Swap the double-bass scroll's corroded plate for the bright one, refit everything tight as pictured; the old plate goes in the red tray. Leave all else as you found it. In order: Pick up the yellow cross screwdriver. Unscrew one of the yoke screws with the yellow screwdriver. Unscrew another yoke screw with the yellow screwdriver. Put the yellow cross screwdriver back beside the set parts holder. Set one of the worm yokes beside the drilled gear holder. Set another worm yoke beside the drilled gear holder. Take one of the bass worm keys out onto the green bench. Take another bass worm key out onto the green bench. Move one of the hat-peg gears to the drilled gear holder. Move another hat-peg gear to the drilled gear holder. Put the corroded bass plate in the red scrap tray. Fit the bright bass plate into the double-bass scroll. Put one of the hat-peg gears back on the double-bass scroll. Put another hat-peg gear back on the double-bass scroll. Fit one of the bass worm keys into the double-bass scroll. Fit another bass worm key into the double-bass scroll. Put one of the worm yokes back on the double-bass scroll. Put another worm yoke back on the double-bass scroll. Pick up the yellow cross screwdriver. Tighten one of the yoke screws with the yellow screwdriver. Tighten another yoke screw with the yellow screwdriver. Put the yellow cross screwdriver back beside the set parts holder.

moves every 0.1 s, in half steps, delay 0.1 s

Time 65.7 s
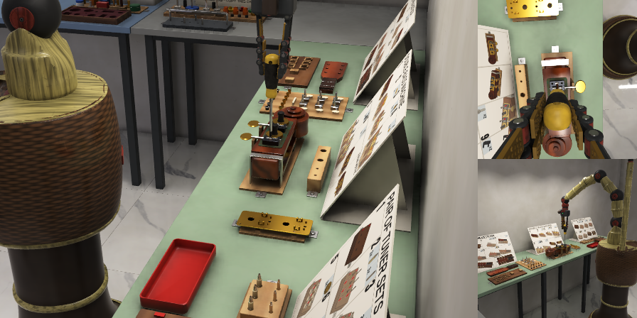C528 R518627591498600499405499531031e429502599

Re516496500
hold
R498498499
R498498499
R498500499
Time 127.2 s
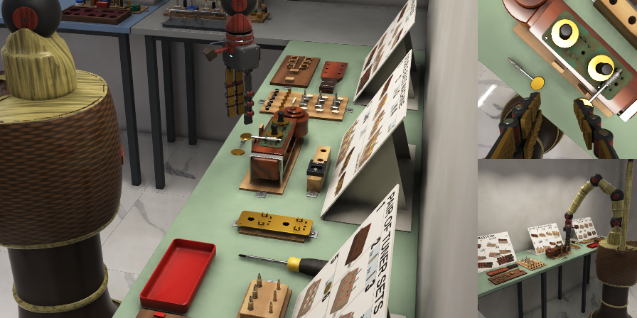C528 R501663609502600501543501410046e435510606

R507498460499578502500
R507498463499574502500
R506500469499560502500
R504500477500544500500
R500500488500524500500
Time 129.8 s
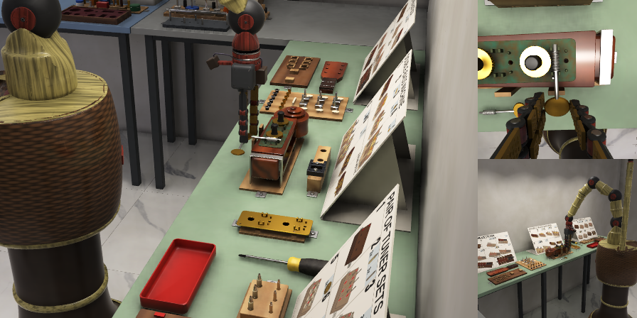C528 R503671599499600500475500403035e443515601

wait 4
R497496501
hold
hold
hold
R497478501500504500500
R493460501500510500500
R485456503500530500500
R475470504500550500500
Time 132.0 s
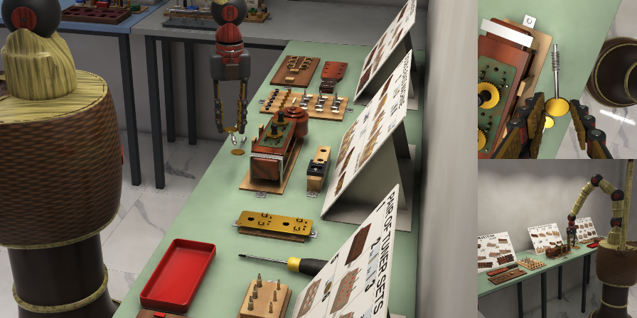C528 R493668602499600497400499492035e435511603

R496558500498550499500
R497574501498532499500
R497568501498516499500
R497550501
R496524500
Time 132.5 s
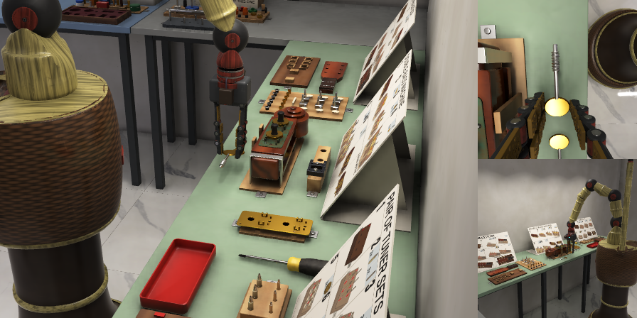C528 R493685602498600496403499525035e446520604

hold
hold
hold
R501508498
R501516498
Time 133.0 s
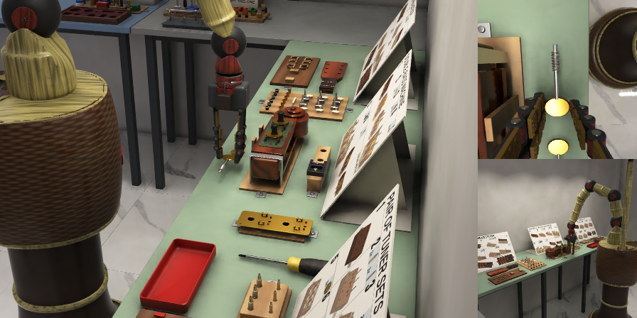C528 R492687602499600496403500525035e448523604

R501520498
R498516499
R497512498
R498506499501500498511
hold
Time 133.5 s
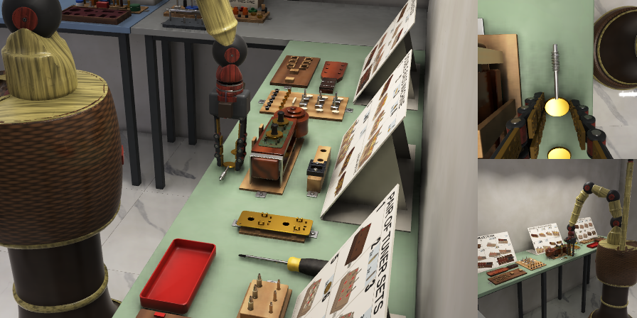C528 R493692602498600496403499525035e451526604

hold
hold
hold
R498498499
hold
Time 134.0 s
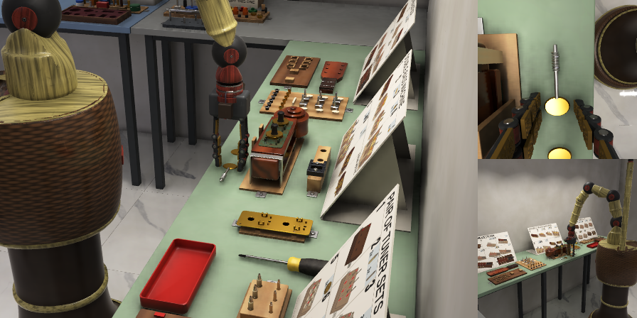C528 R493692602499600496403500525046e451526604

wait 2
R498478499
R498454499
R498424499
R496406500
R500398500
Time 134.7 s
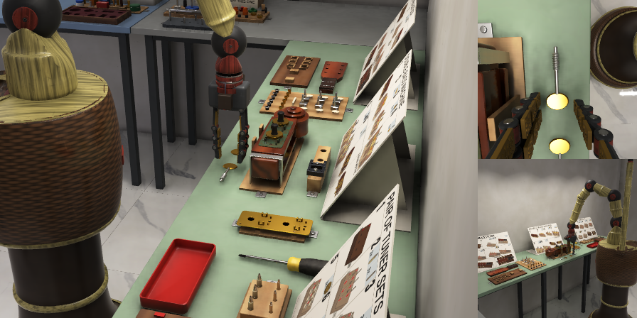C528 R493684602499600496403500525046e446521604

R507400499499500502482
R522418498501500503500
R540438498
R566462496503500502500
R585476495504500500500
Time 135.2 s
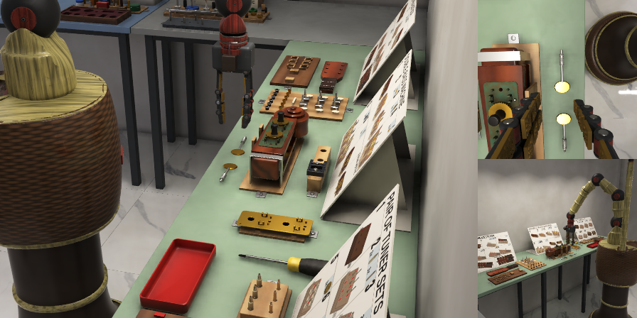C528 R497661602499600497403500525046e434509604

R590484496
R583488496504502498500
R558496496
R534504496502500497500
R512504500
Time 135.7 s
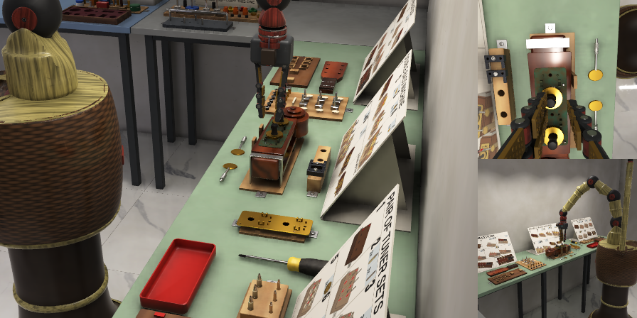C528 R518658601499600500403499526028e444514602

hold
hold
hold
R498508499
R498518499
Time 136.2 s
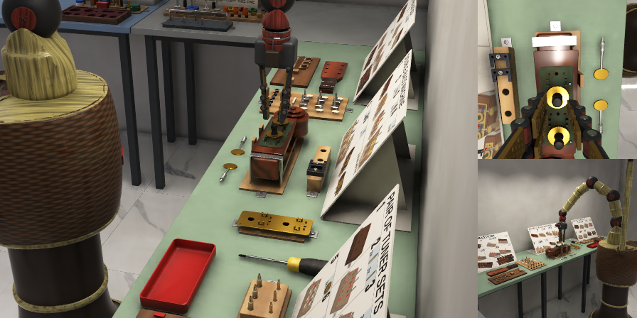C528 R520659601500600500403500525028e446515602

R497524501
R499520502
R497514501
R498506499
R498502499
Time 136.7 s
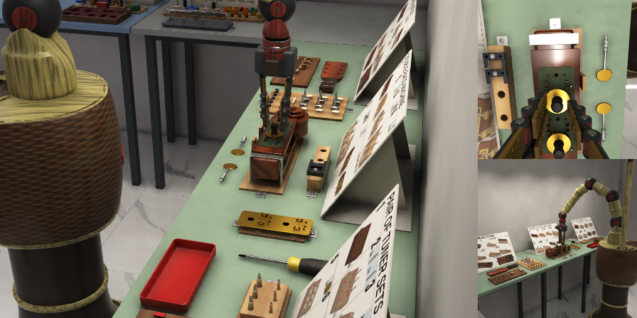C528 R520665601499600500403499525028e449518602

hold
hold
R498496499500500500472
hold
hold
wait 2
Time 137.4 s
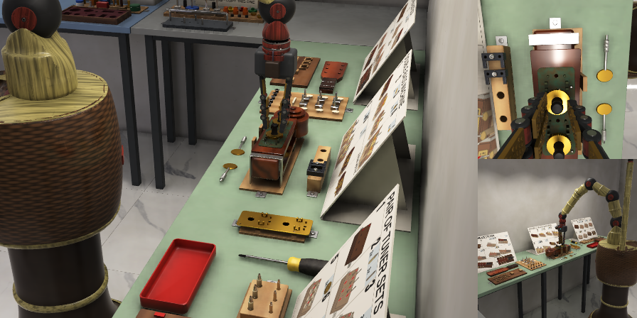C528 R520665601500600500403500525026e449518602

hold
hold
hold
hold
hold
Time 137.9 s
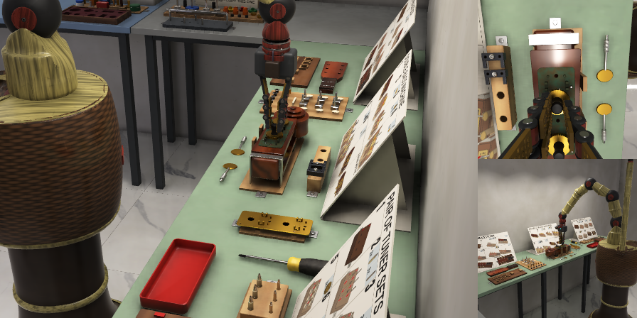C528 R520666601500600500403500525015e449518602

hold
hold
R498474499
R498450499
R498424499
R498414499
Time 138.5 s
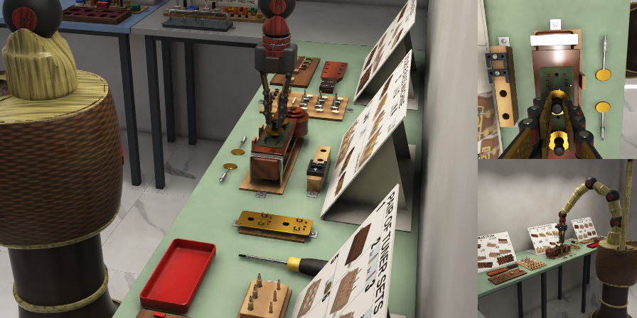C528 R520661601500600500403500525015e446516602

R506424497
R519448495
R544478491
R571498485
R591512478
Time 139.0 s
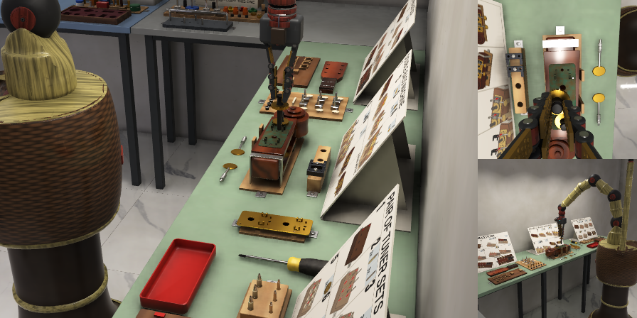C528 R525646600500600500403500525015e443511602

R599518476
R581526479
R555536485
R526550494
R507558499
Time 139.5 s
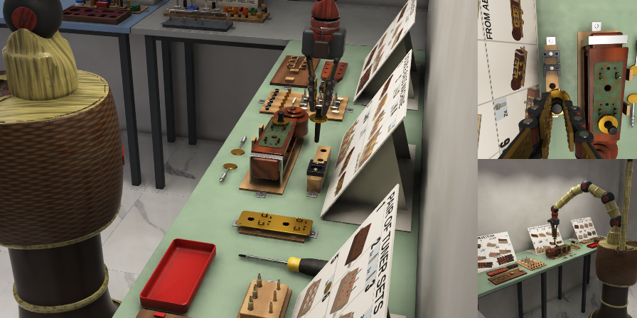C528 R547653594498600500403498525015e460524599

R497552501
R497534501
R497514501
hold
hold
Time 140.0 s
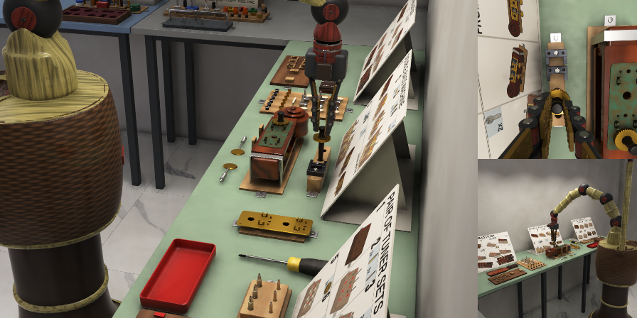C528 R548665594499600500403499525015e465530599

hold
hold
hold
R498508499
R498522499
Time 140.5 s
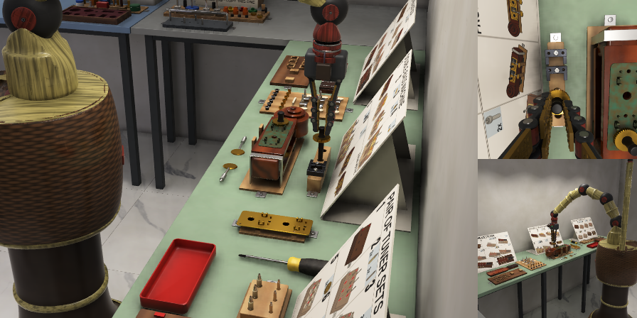C528 R548665594500600500403500525015e464530599

R497528501
R499524502
R497516501
R497508501500500500513
R498500499
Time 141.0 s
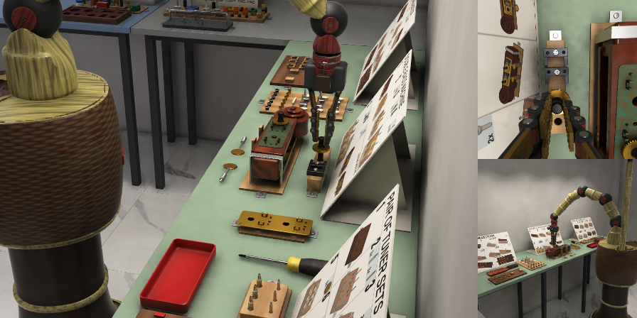C528 R548671594499600500403499525015e467534599

hold
hold
hold
hold
hold
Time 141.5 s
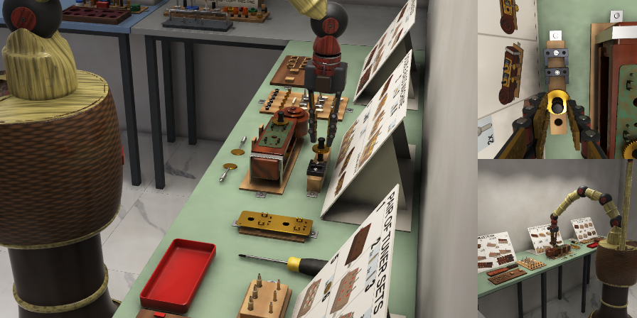C528 R548672594499600500403499525028e467534599

hold
hold
hold
R497478501
R496460502
R490444510
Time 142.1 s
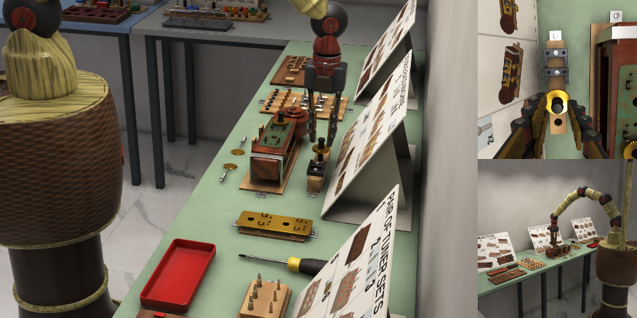C528 R548671594499600500403499525028e467534599

R477444519
R465454533
R452468549500500500500
R436482565
R430488575
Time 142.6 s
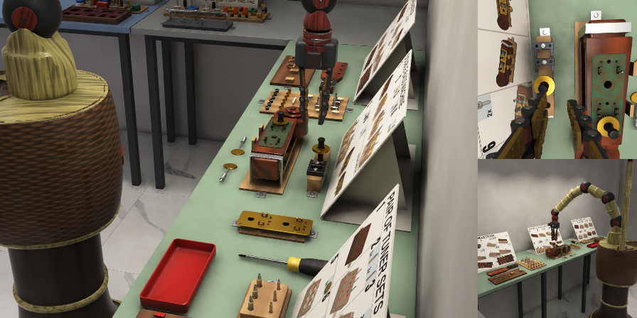C528 R542659601500600500403500525028e459524602

R429492572
R440496561
R458502541
R476508523
R489506507
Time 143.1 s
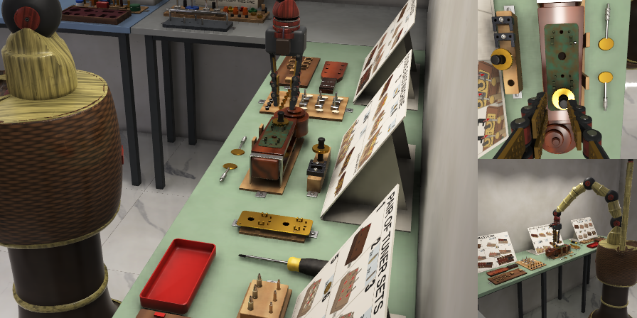C528 R526658618500600499403500525028e449517610

hold
hold
hold
R497508498
R497518498
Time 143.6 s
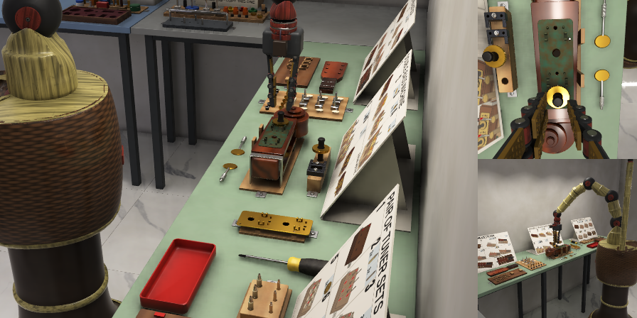C528 R525659619500600500403500525028e449517611

R497524498
R498520499
R498514499
R498508499
hold
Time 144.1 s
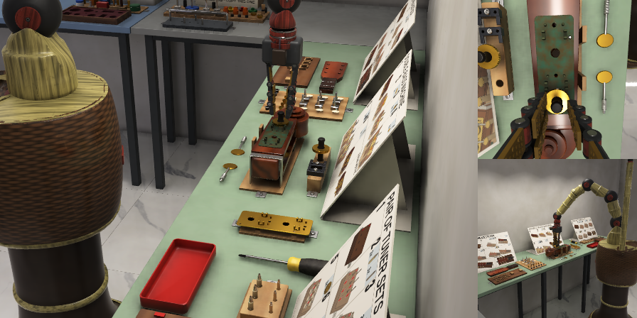C528 R525665619499600500403499525028e452520611

hold
R498496499500500500472
hold
hold
hold
hold
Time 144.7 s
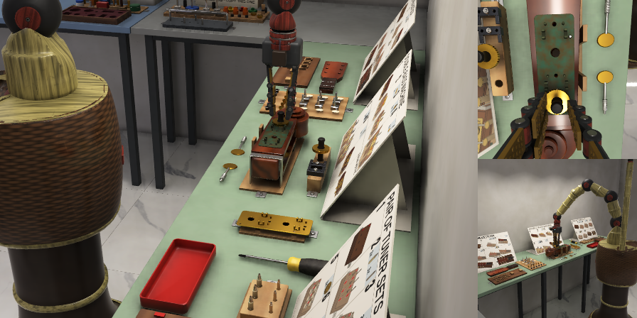C528 R525665619499600500403499525027e452520611

hold
hold
hold
hold
hold
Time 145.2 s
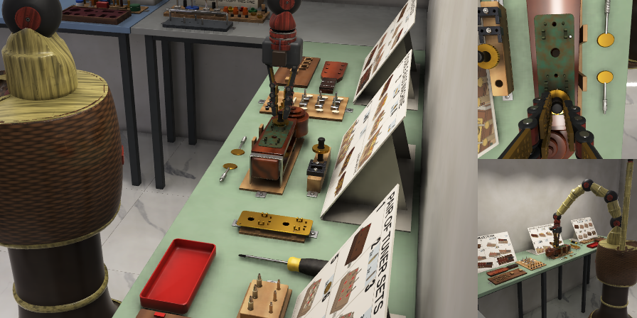C528 R525665619499600500403499525015e452520611

hold
hold
R497476498
R497452498
R497424498
R499410497
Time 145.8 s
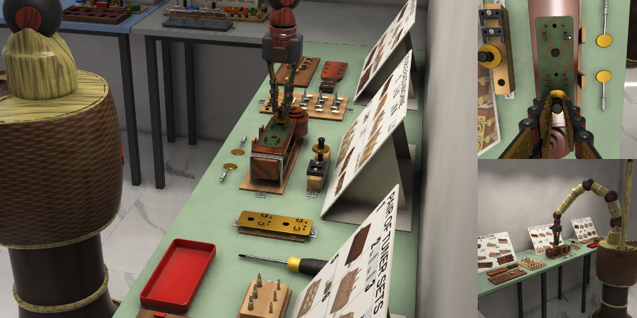C528 R525661619500600500403500525015e449518611

R508422493
R520448489
R544478479
R565498470
R585512459
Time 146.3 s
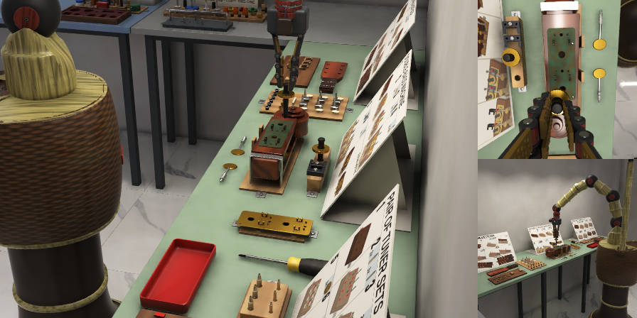C528 R529646617499600500403499525015e446513609

R595518455
R579528462
R552538474
R524550486
R507556495
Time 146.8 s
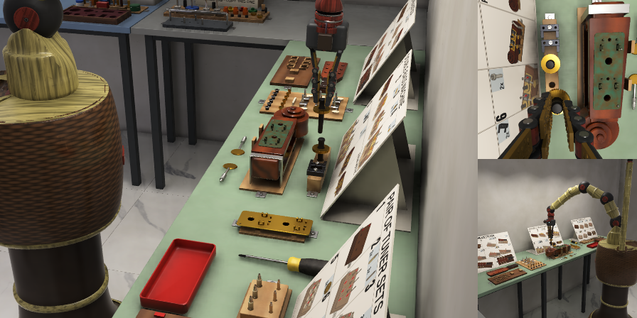C528 R550653607498600500403498525015e462526605

R498550499
R497532501
R497514501
hold
R498496499
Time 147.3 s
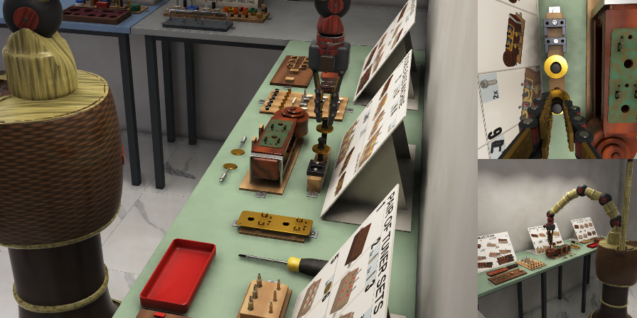C528 R551664607499600500403499525015e466532605

hold
R498498499
R498510499
R498520499
R498526499
R498522499
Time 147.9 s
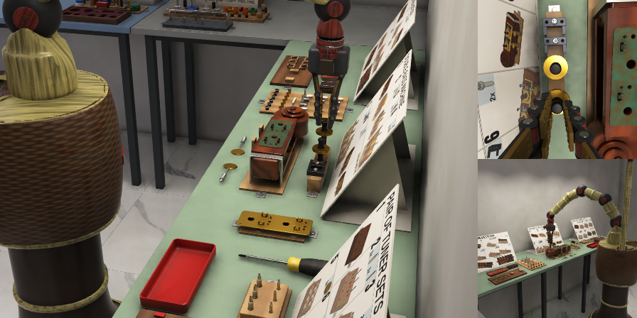C528 R551667607499600500403499525015e467533605

R496516500
R497508501501500498513
hold
R498498499
hold
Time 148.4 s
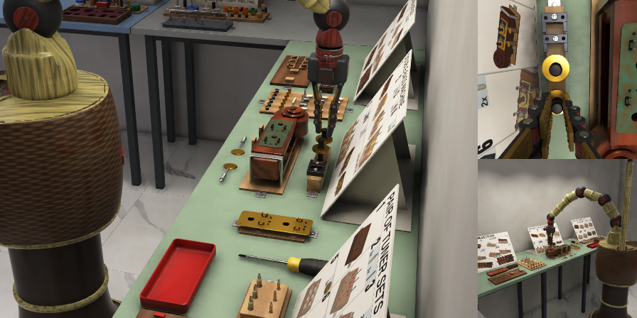C528 R551672607500600500403500525015e469536605

hold
hold
hold
hold
R496474500
